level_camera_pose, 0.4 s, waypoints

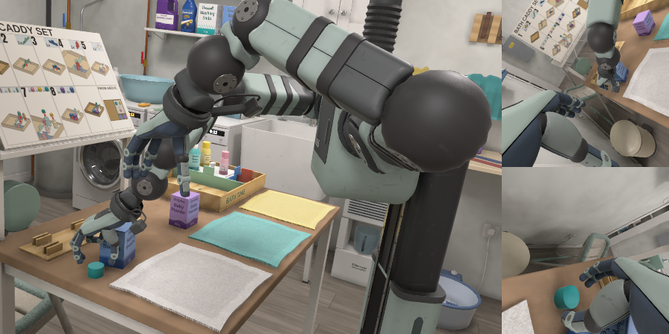R -262 442 813, -1 99 11, -100 0 -4, 48, tips 12 10 104, 20 70 105, 6 70 105, -8 34 55. L -106 195 611, 0 100 0, 77 0 -63, 81, tips 13 10 103, 18 -89 104, 3 -89 105, -11 -90 102. Base. Camera 480, 3 25 97, 99 -12 0
R434611453499599511400500496048t500500500i500500500m500500500r500500500 L473549403500600500577500437081t500500500i500500500m500500500r500500500 B500500500

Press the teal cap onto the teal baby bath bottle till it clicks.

R435615453499599511400500496048i500499500m500499500
